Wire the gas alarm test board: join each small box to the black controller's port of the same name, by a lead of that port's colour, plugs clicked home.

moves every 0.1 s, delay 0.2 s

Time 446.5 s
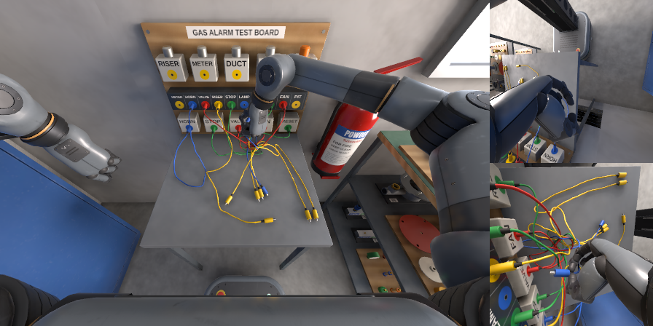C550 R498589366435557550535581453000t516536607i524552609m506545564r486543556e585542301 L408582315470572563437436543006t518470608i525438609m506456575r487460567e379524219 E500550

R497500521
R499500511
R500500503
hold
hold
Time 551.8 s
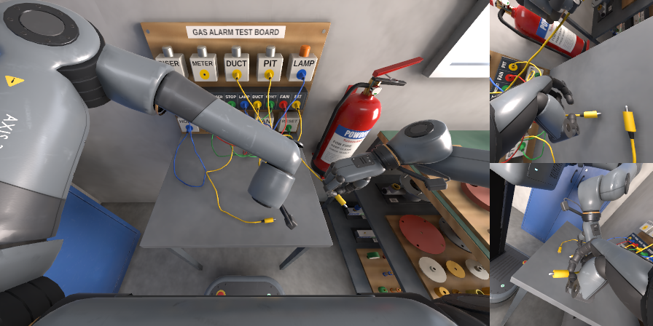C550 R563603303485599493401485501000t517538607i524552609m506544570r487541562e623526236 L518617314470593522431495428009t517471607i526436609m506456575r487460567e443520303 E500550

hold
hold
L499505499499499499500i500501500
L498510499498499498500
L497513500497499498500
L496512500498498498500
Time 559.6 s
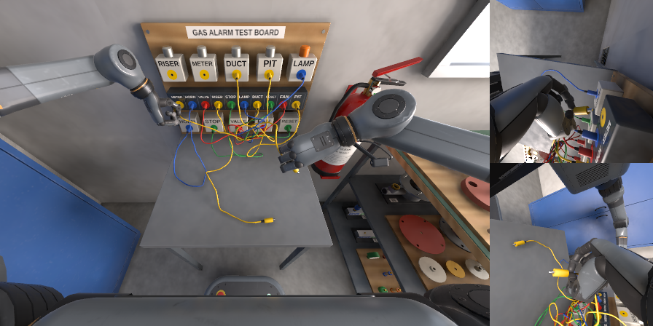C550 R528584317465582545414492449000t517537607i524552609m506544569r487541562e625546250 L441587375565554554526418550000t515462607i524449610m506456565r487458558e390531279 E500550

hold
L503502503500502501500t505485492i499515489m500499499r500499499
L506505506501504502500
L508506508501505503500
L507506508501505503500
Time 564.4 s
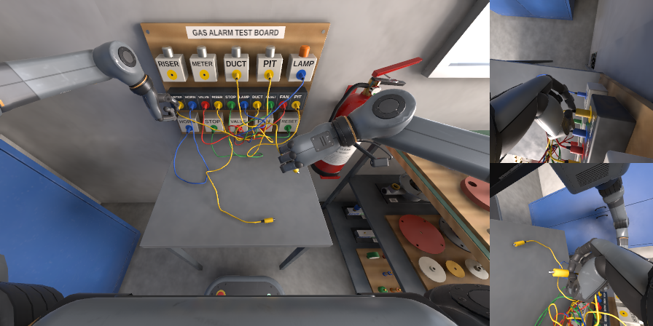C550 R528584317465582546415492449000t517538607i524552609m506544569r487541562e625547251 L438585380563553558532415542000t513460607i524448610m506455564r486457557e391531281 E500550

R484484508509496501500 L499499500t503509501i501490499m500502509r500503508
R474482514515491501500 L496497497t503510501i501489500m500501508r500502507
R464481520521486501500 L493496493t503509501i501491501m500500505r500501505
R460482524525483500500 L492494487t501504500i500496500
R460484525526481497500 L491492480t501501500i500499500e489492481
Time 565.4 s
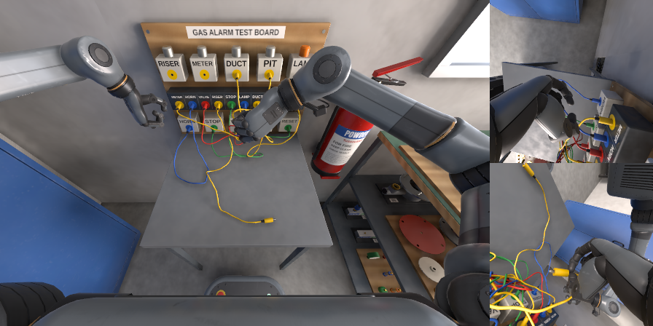C550 R494566339437545563456547423000t517538607i524552609m506544569r487541562e603556288 L432579362556555563527417548006t517470607i525438609m506456575r487460567e382526263 E500550

R470491525522480486500 L487498461492466499500
R472492525520482485500 L486500462492465498500
R474492524518483485500 L486500464493465498500
R477493523516486487500t502505498i500495497 L485501466494465497500
R479494523515488488500 L484502467495465495500
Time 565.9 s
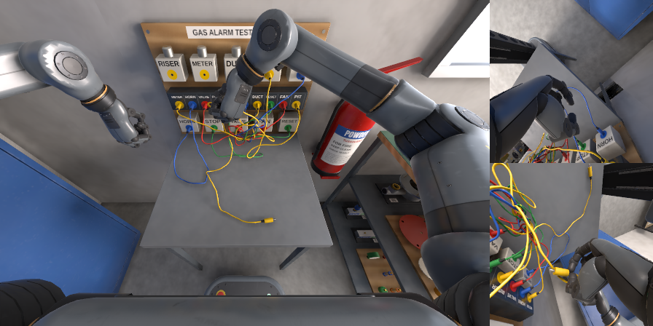C550 R477561353426541553501580440000t517538607i524552609m506544570r487541562e581547303 L423578341512564576488425565006t517470607i525438609m506456575r487460567e377525246 E500550

R481495523513489489500t502506497i500494496m500500499r500500499 L484503468495468494500
R482496523511491491500t501504499i500496498 L484503468496470494500
R484497524507495494500 L484503471497474494500
R487497523 L485503474498479495500
R490499520501500500500t502505497i500495497m500500501r500500501 L486503477499487496500e501510471
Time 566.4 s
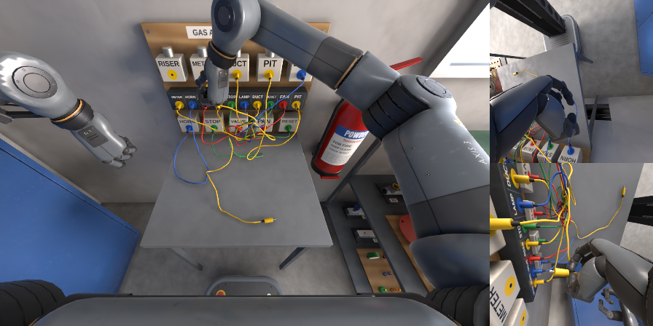C550 R466559366424544548527588461000t516537608i524552609m506544569r487541562e564538307 L413580323476570567445433550006t517470607i525438609m506456575r487460567e376527230 E500550

R494500517 L488503480499494498500
R496500515t502506497i500493496m500500499r500501500 L493502488
R497500514t502507497r500501498
R499501508m500500497r500500497
Rm500500497r500500497 L501500501500500500500
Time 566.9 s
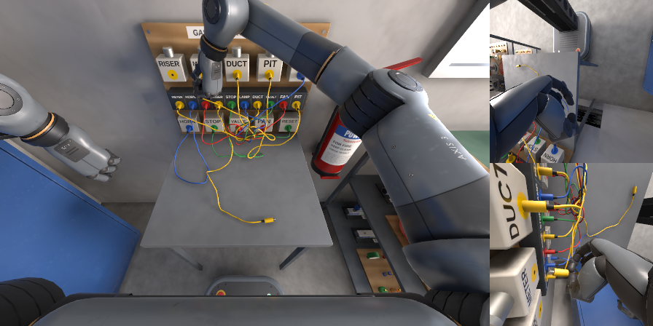C550 R463559375424544548527588462000t516538608i524552609m506544569r487541562e554538308 L408582315470572563437436543006t517470607i525438609m506456575r487460567e377530220 E500550

R501499500m500500497
Rm500500497r500501498
hold
hold
Rm500501499r500501498
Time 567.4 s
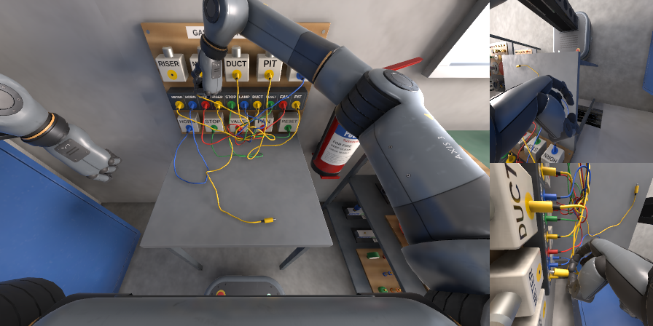C550 R463559376424544548527588462000t516538608i524552609m506544565r487542558e554538308 L408582315470572563437436543006t517470607i525438609m506456575r487460567e377530220 E500550

R499501502
R496502506499501501500
R495503508
hold
R500500501
hold
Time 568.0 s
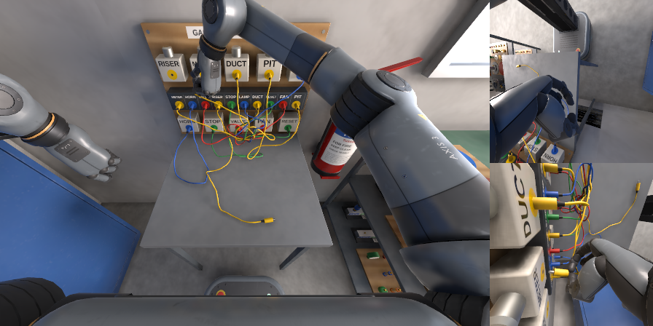C550 R461560378424544548526588461000t516538608i524552609m506545564r486543556e551538308 L408582315470572563437436543006t517470607i525438609m506456575r487460567e377530219 E500550

hold
hold
R500499501
R501499502
R501499503
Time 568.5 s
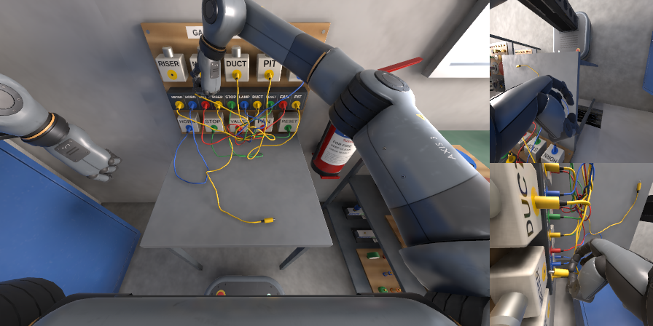C550 R461560378424544549526588461000t516538608i524552609m506545564r486543556e551538308 L408582315470572563437436543006t517470607i525438609m506456575r487460567e377530220 E500550

R501499505
R501499504
R501500503
R503499502501501500500
R505498501502503500500t502509495i499491494
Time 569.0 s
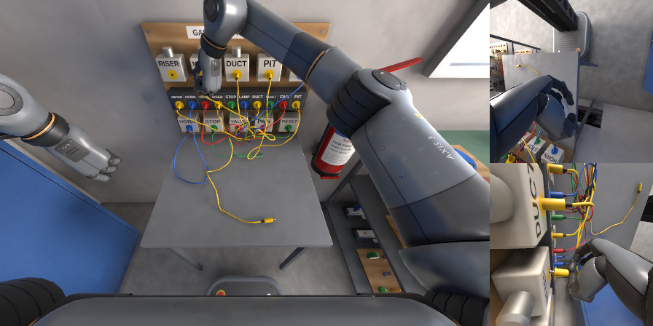C550 R462559380424544549526588461000t516538608i524552609m506545564r486543556e550537308 L408582315470572563437436543006t517470607i525438609m506456575r487460567e377530220 E500550

R506498501503504499500t502511494i499490493
R507497501503504499500t503512493i499488492
R508496501503504500500t503513493i499487492
R508497501503504500500t504514492i499486490
R506498502t504515492i499485490
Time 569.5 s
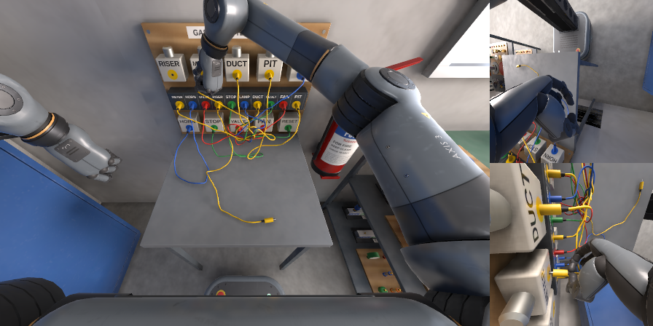C550 R464558380427542554524590463000t516538608i524552609m506545564r486543556e554537308 L408582315471572563436436543006t517470607i525438609m506456575r487460567e377530220 E500550

hold
Rt505515491
hold
hold
R502498504
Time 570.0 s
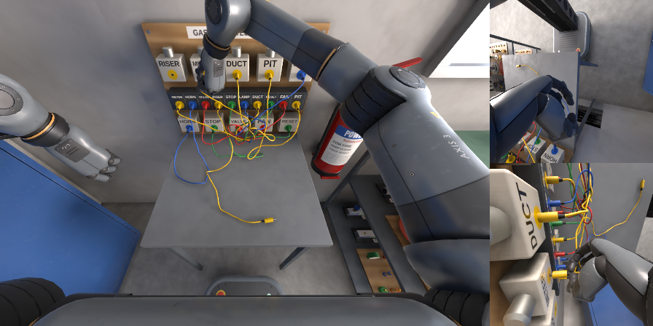C550 R466558380429541557524590464000t515539608i524552609m506545564r486543556e555536308 L408582315471572563436436543006t517470607i525438609m506456575r487460567e377530220 E500550

R502497506
R502497508
R502498509 L500500501
R502499510
R502499511
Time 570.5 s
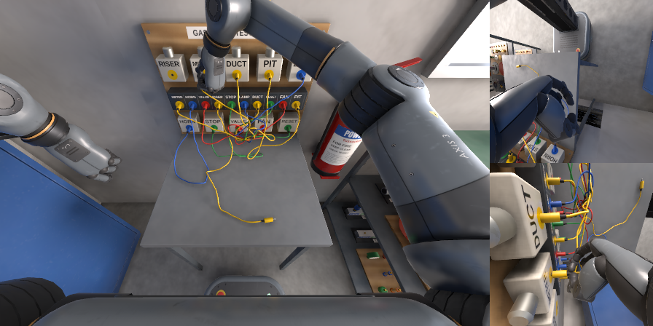C550 R466557381429542556524590464000t514539607i524553610m506545564r486543556e554536308 L408581315470572563437436543006t517470607i525438609m506456575r487460567e377530220 E500550

R501499512
R500500513
R500501513
R500502512
R501502507
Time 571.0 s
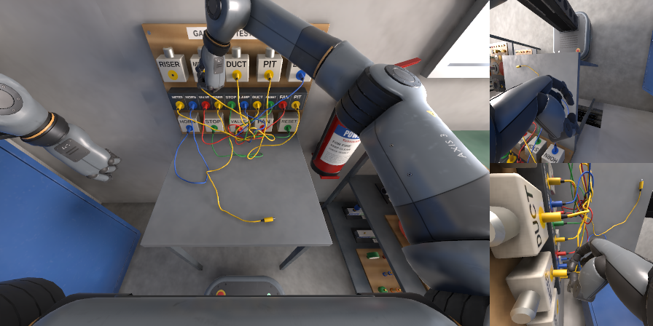C550 R466557382429542557524590463000t515540607i525554609m506545564r486543556e553536309 L408581315470572563437436543006t517470607i525438609m506456575r487460567e377530221 E500550

R502501503
R502501502501500500500
R502501501
hold
R501500501
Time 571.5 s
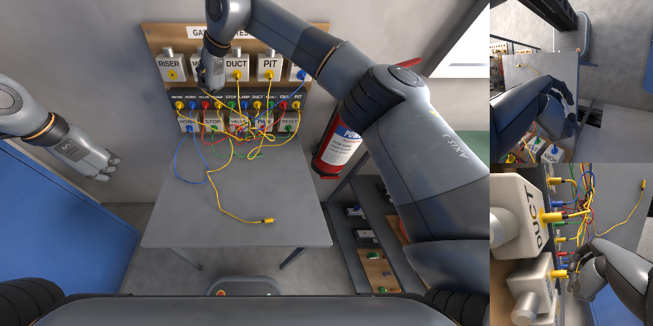C550 R466557381429541557524590464000t514540607i524553610m506545564r486543556e555536308 L408581315471572563437436543006t517470607i525438609m506456575r487460567e377530220 E500550

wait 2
R500500504
R499501507
R499500509
R500500510
hold
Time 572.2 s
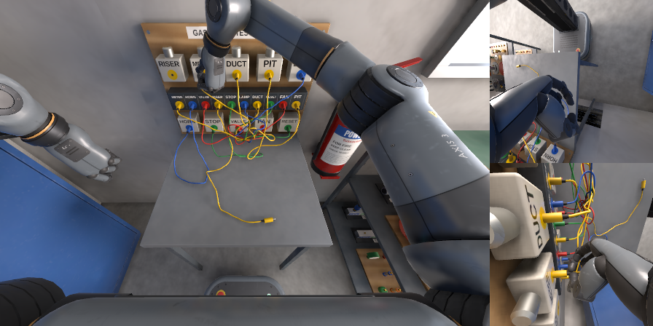C550 R465557382429541557524590464000t514540607i524553610m506545564r486543556e553536308 L408581315470572563437436543006t517470607i525438609m506456575r487460567e377530220 E500550

hold
R501500507
R501501504
R501501502
hold
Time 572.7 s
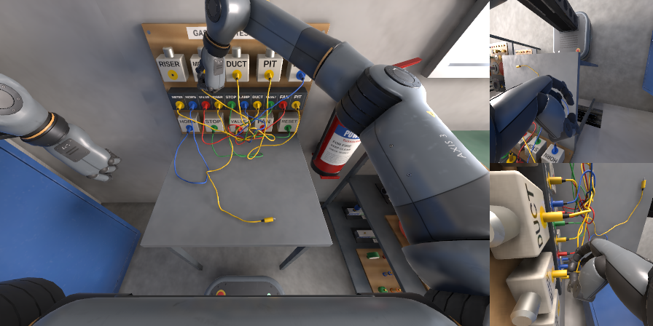C550 R466557382429541557524590464000t514540607i524553610m506545564r486543556e554536308 L408581315471572563437436543006t517470607i525438609m506456575r487460567e377530220 E500550

R500500502
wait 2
Rt505512493i499486490r500500501
Rt504504497i500495495m500499505r500498504
Rt503494501i501506499m500498508r500496507
Rt503490502i501509500m500500507r500498507
Rt503489502i501510500m500500506r500499506
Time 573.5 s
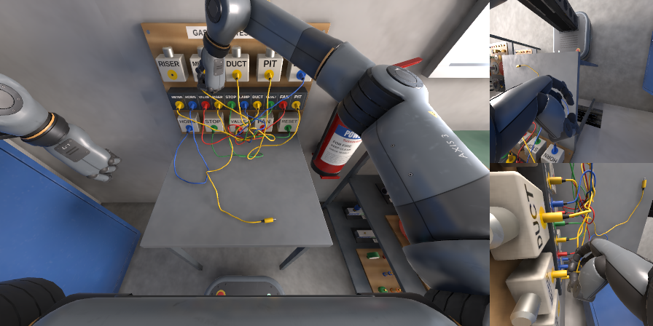C550 R466557382429541557524590464000t514540607i524553609m506544566r487542558e554536308 L408581315470572563437436543006t517470607i525438609m506456575r487460567e377530220 E500550

Rt501493500m500500504r500501504
Ri500502500m500500503r500500503
Rt500500499
Rt500501500
R500500499
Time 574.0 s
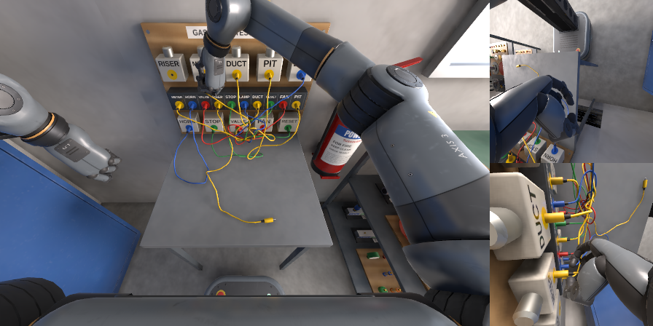C550 R466557382429541557524590465007t518529607i525563609m506544575r487540567e554536307 L408581315470572563437436543006t517470607i525438609m506456575r487460567e377530220 E500550

R502499498
R505498496
R508496490
R511494483
R509493473
R505494463
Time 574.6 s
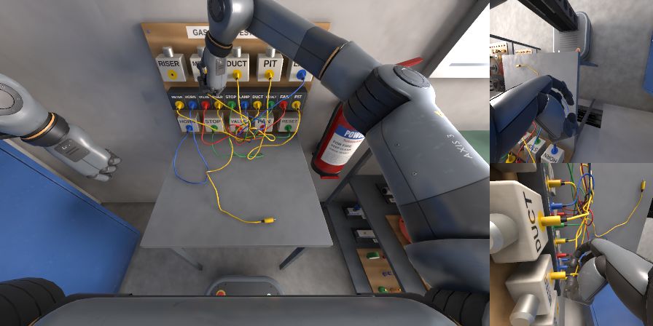C550 R468556379429541557524591465007t518530608i525563609m506544575r487540567e560536307 L408582315471572563436436543006t517470607i525438609m506456575r487460567e377530219 E500550

R502496454
R502497446
R506500442
R511507443
R516515446496502499500
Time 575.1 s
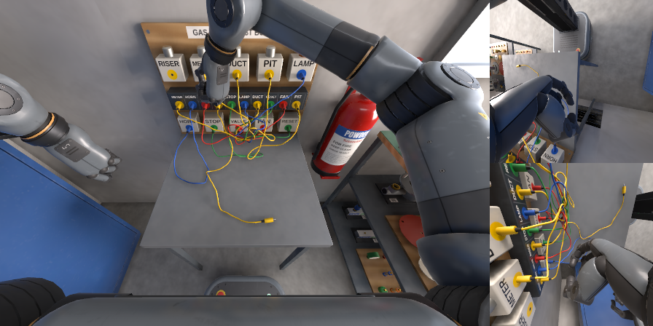C550 R471554355429540558523591465007t518530608i525563609m506544575r487540567e574534304 L408582315471572563436436543006t517470607i525438609m506456575r487460567e377530220 E500550

R519522451489507498500
R521527457483511496500
R522531463480514494500
R522532467478516492500
R522532471476518491500
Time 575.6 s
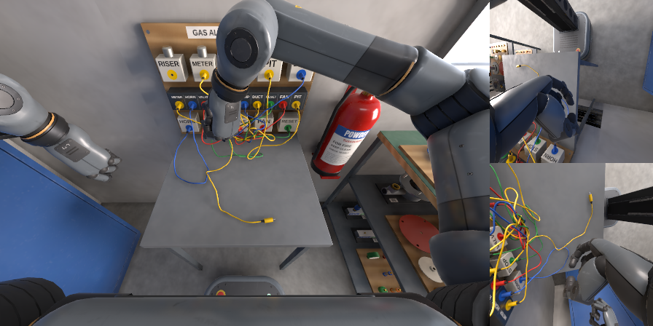C550 R481565328438553558521582447006t518530608i525563609m506544575r487540567e585536300 L408581315471572563437436543006t517470607i525438609m506456575r487460567e377530220 E500550

R521532474476518489500
R520534475476518487500
R519533477477518486500
R519534479478519484500
R518535479479518482500
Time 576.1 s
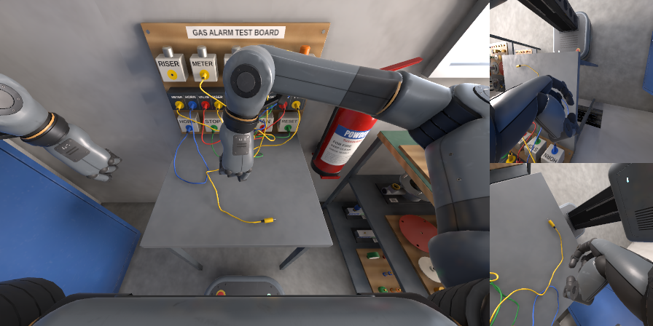C550 R493584312470585544509548413006t518530608i525563609m506544575r487540567e585542301 L408581315470572563437436543006t517470607i525438609m506456575r487460567e377530220 E500550

R518536480480517482500
R518538481481515482500
R517539483483513482500
R515537485486511484500
R513535486490508487500
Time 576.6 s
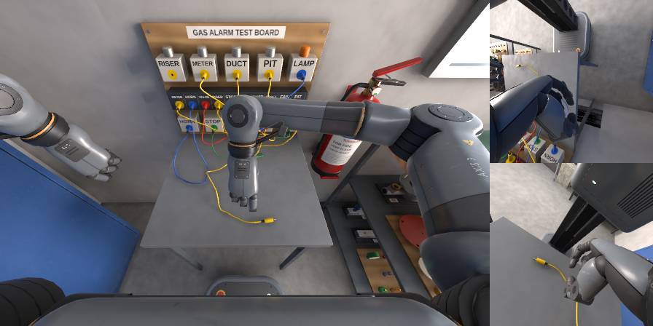C550 R505605299510599511489512401006t518530608i525563609m506544575r487540567e582553303 L408581315470572563437436543006t517470607i525438609m506456575r487460567e377530220 E500550

R510531489494504492500
R507527493
R504518496
R502508498
R500502499500501500500
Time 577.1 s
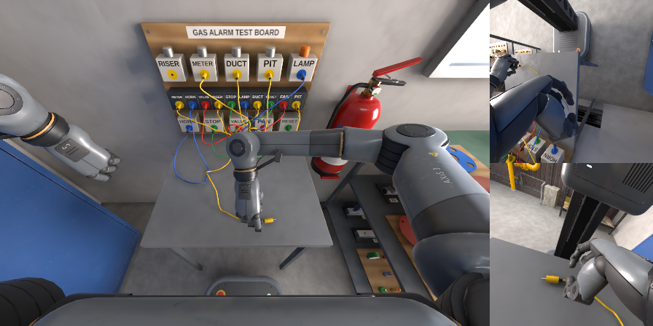C550 R511622293527596496480501402006t518530608i525563609m506544575r487540567e581560302 L408581315470572563437436543006t517470607i525438609m506456575r487460567e377530220 E500550

hold
hold
R502507502
R504514503500501500500
R504515502500502500500
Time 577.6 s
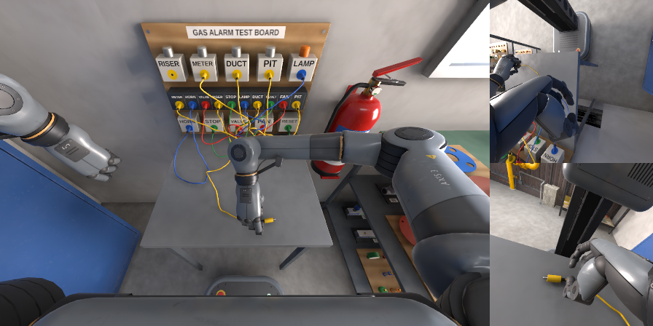C550 R511624293527596496479501402006t518530608i525563609m506544575r487540567e581561302 L408581315470572563437436543006t517470607i525438609m506456575r487460567e377530220 E500550

R504513500
R502511500
R501509500
R500505500
R500503500
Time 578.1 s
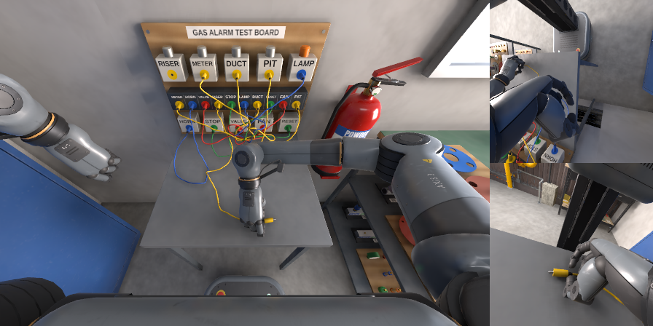C550 R513631293527596495477501403006t518530608i525563609m506544575r487540567e582564301 L408581315470572563437436543006t517470607i525438609m506456575r487460567e377530220 E500550

Rt499501501i500497500
Rt499503501i500495500
hold
Ri500495500
R501503499t499502501i500495500
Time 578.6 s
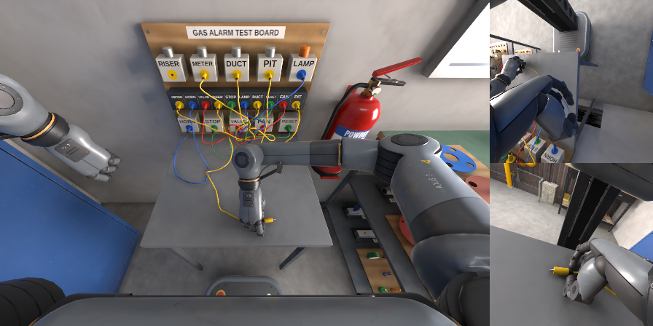C550 R513632294527596495477502403003t518532607i525559609m506544575r487540567e582564301 L408582315470572563437436543006t517470607i525438609m506456575r487460567e377530220 E500550

Rt499502501i500495500
Rt499503501i500495500
Rt499503501i500496500
Rt500501500i500498499
Rt500507497i499492495m500500498r500500498
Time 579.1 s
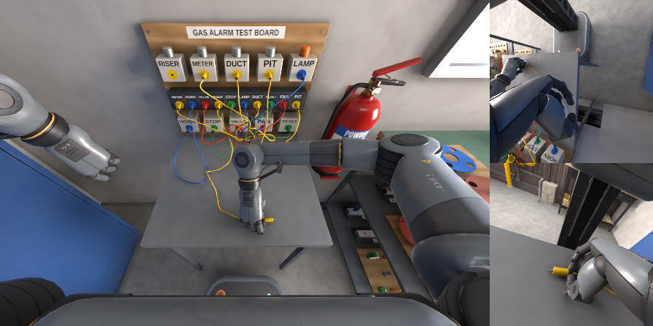C550 R513632294527596495477502403000t518534607i524553609m506544575r487540567e582564301 L408581315470572563437436543006t517470607i525438609m506456575r487460567e377530220 E500550

Rt501513494i499487491m500500497r500500497
Rt502515494i499486491
Rt502514494m500500497r500500497
R500498500m500500497r500500497
R501492500m500500497
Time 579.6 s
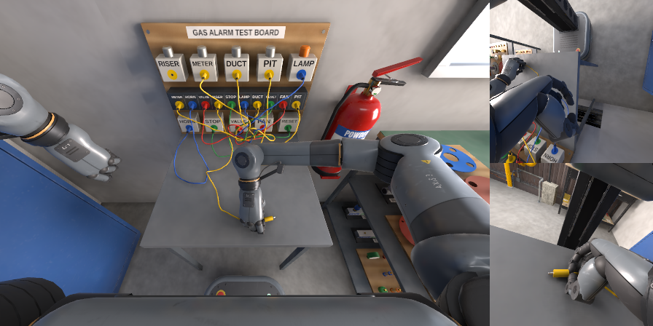C550 R513632294527596495477502403000t517536606i524551608m506544572r487540564e582564301 L408581315470572563437436543006t517470607i525438609m506456575r487460567e377530220 E500550

R501483500t503512495i499488492m500500497r500500497
R502477500t502507498i499492495m500500497
R502475500t502505499i499494497m500500497r500500497
R502477500m500500497r500501497
R501487500t502506498i499493496m500500497
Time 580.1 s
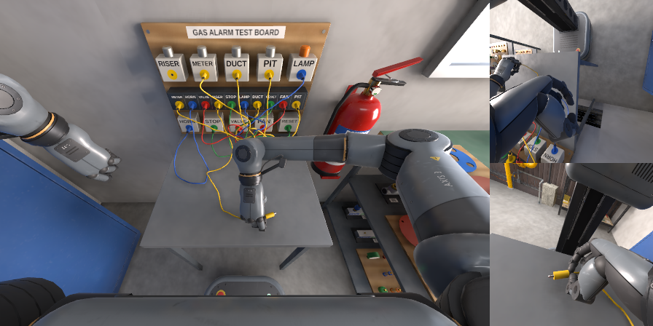C550 R514623294527596495477502403000t516536606i524551609m506544567r487540559e584560301 L408581315470572563437436543006t517470607i525438609m506456575r487460567e377530220 E500550

R501496500m500501498
Rr500501499
hold
R500501500
R500504500
R500509500
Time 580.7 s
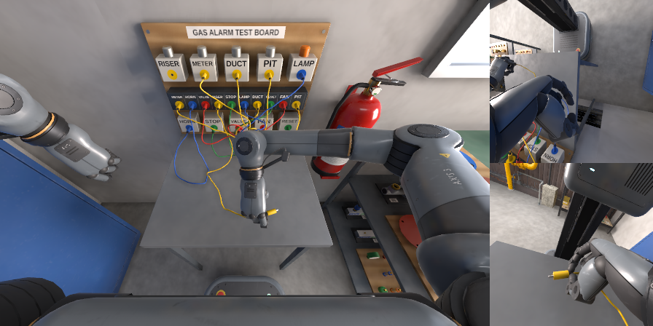C550 R514619294527596495477501403000t516536607i524551609m506545564r487542557e584558301 L408581315470572563437436543006t517470607i525438609m506456575r487460567e377530220 E500550

R500517500
R500523500
R500519500
R500512500r500501500
R500506499t502503499i500498497m500499502r500500502
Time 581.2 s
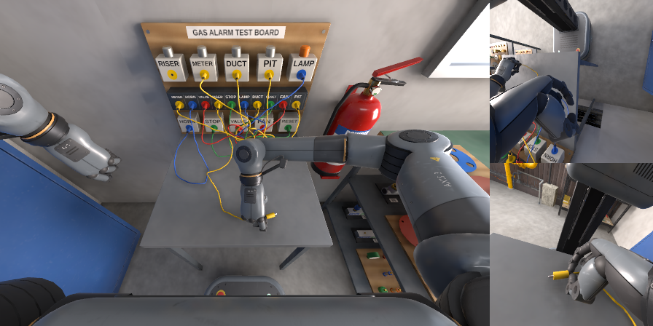C550 R514628294527596495477501403000t516536607i524551609m506545564r487542557e583562301 L408581315470572563437436543006t517470607i525438609m506456575r487460567e377530219 E500550

Rt502496501i501507499m500500506r500499505
Rt501492501i501513500m500498508r500500507
Rt501491501i501513500m500499508r500498508
Rm500500506r500499505
Rt500497500r500499503
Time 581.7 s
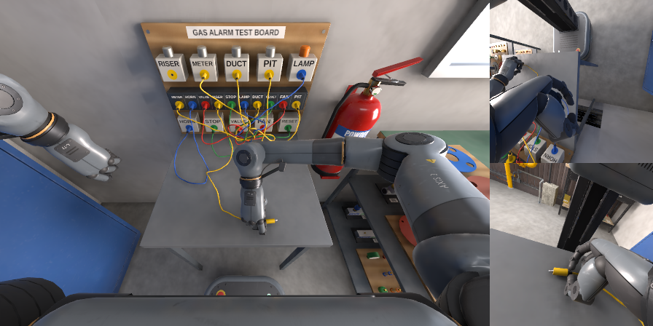C550 R514629294527596495477501403006t517530608i525562609m506543572r487541563e583563301 L408581315470572563437436543006t517470607i525438609m506456575r487460567e377530220 E500550

Ri500501500
R500499500r500500501
R499496500
R496492499t500503500i500497500
R491486497t500502499i500498499
R488483495t501507498i500494498m500500498r500500498
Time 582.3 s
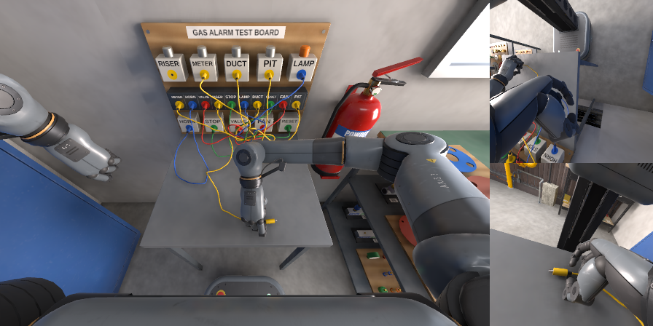C550 R514628294527596495477501403012t517527608i526566609m506544575r487540567e583562301 L408581315470572563437436543006t517470607i525438609m506456575r487460567e377530220 E500550

R491488496t500499500i500499500m500499500r500500499
Rt501504498i500495498m500500498r500500499
Rt500498501i500501501m500500501r500500501
Rt500501500i500498500
R501501500t499499502i500502502
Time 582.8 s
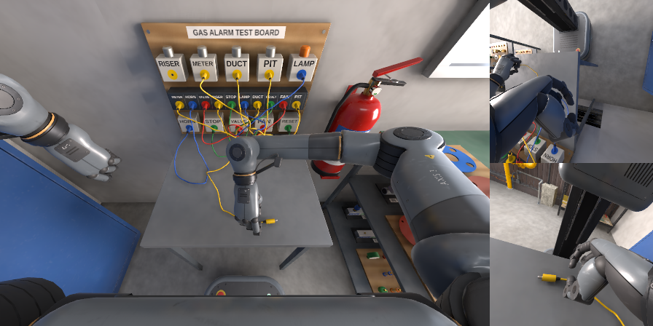C550 R510623292527596495478502403004t518531606i525561607m506544574r487540566e580561302 L408581315471572563437436543006t517470607i525438609m506456575r487460567e377530220 E500550

R504504501498500500500
R507507502495501500500
R508508502494502499500
R508509501495501499500
R506510501497500500500
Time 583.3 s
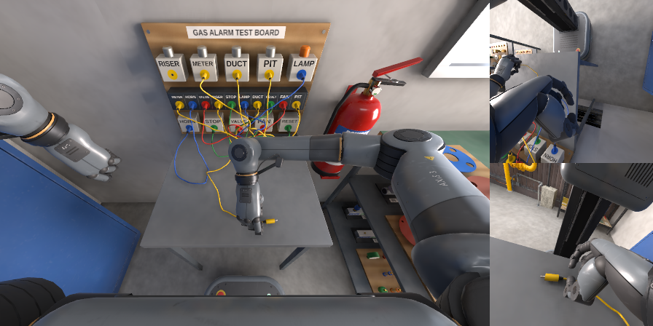C550 R512625292527596490476497403006t517530608i525562609m506544575r487540566e582563301 L408581315471572563437436543006t517470607i525438609m506456575r487460567e377530220 E500550

R504511500
R502510500
R501508500
R500505500
hold
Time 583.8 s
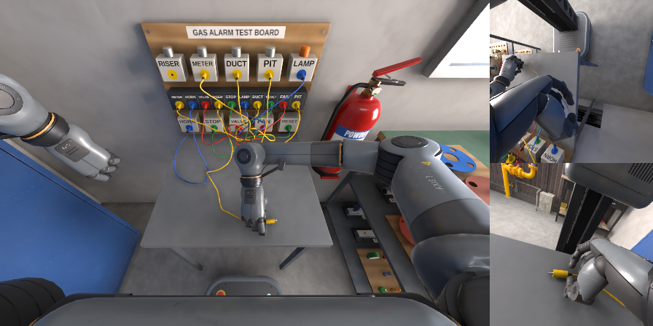C550 R514630293528595486476493403006t517530608i525562609m506544575r487540566e582566301 L408581315470572563437436543006t517470607i525438609m506456575r487460567e377530220 E500550

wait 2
R500500500t500499500
hold
Rt500503500i500497500
Rt500505500i500495500
Ri500495500
Ri500495500
Rt500502500i500495500
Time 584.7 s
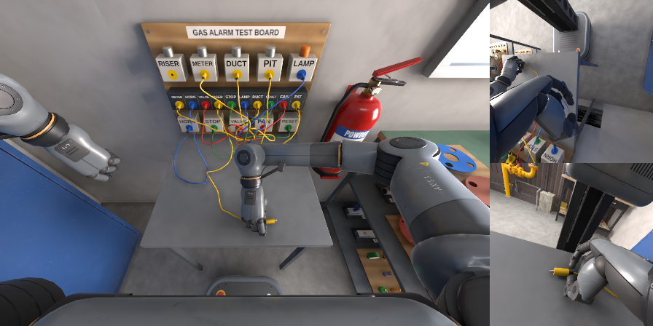C550 R514631293528595487476493403001t517534607i525559609m506544575r487540566e582566301 L408581315470572563437436543006t517470607i525438609m506456575r487460567e377530220 E500550

Rt500502500i500495500
Rt500503500
Rt500501499i500497498
Rt501507496i499492494m500500497r500500498
Rt502514492i499486490r500500497
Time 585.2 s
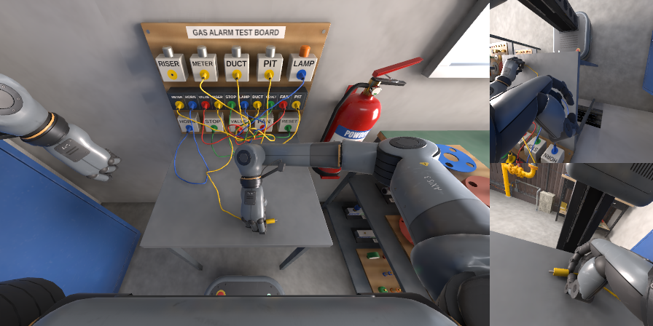C550 R514631293528595486476493403000t517536608i525554610m506544575r487540566e582566301 L408581315470572563437436543006t517470607i525438609m506456575r487460567e377530220 E500550

R500499500t503515492i499485490m500500497
R500496500t503514493m500500497r500500497
R501491500t504512494i499488492m500500497r500500497
R502485500t503510496i499491494m500500497
R502480500t503507497i499493496m500500497r500500497
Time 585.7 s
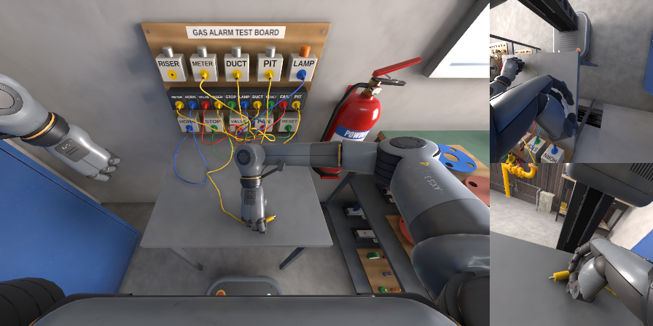C550 R514630293527595486476493403000t515538606i524551608m506544571r487540563e582565301 L408581315470572563437436543006t517470607i525438609m506456575r487460567e377530220 E500550

R502478500t503504499i500496498r500501498
R502478500t503503499m500500499r500501500
R501486500m500500502r500500502
hold
Rm500500503r500500502
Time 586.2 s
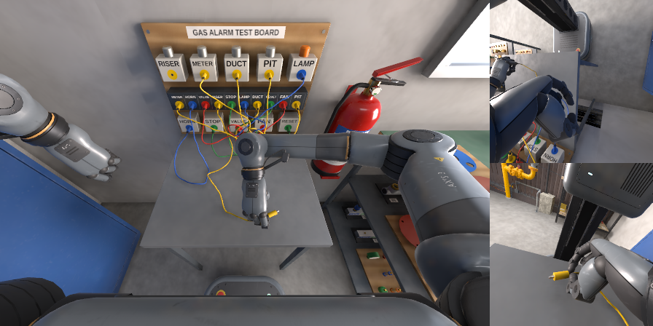C550 R515619293527595487476493403000t516537607i524551609m506544567r487541560e585560301 L408581315470572563437436543006t517470607i525438609m506456575r487460567e377530220 E500550

hold
hold
R495492504501500502500
R487479510502499506500
R478470518503498512500
